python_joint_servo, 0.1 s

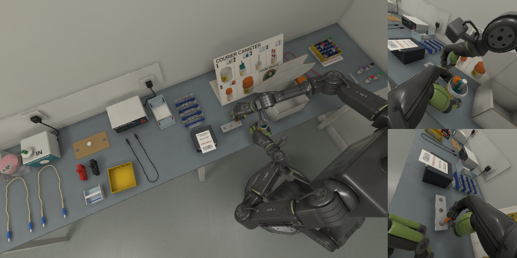R joints 75 10 -94 76 58 -47 30, 538 84 78, 1 -1 -100, 70 71 0, 3, tips 13 38 122, 24 56 124, 6 56 124, -10 40 61, -21 39 56. L joints 24 39 -69 128 -21 -65 139, 419 31 109, 44 -73 -52, -85 -53 2, 48, tips 15 -16 124, 24 -78 125, 6 -78 125, -10 -43 56, -22 -42 51. Torso joints 453. Base. Camera 264 553 1183, 32 -20 -93, -62 -79 -4
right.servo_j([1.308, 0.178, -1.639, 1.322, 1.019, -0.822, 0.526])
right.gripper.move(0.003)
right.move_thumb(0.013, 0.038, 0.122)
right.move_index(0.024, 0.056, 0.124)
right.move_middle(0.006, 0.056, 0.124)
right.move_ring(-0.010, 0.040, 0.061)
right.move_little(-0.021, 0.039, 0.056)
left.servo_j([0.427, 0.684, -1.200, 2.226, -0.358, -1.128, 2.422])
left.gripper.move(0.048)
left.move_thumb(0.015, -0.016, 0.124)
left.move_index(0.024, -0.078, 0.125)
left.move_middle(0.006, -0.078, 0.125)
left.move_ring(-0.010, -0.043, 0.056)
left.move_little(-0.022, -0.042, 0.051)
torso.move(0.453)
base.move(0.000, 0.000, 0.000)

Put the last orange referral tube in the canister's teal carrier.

right.servo_j([1.288, 0.174, -1.649, 1.302, 1.013, -0.806, 0.520])
right.gripper.move(0.000)
right.move_thumb(0.015, 0.040, 0.122)
right.move_index(0.023, 0.054, 0.124)
right.move_middle(0.006, 0.055, 0.124)
right.move_ring(-0.010, 0.041, 0.060)
right.move_little(-0.021, 0.040, 0.055)
left.servo_j([0.429, 0.685, -1.198, 2.225, -0.354, -1.127, 2.422])
left.gripper.move(0.033)
left.move_thumb(0.019, -0.056, 0.111)
left.move_index(0.022, -0.057, 0.121)
left.move_middle(0.005, -0.058, 0.120)
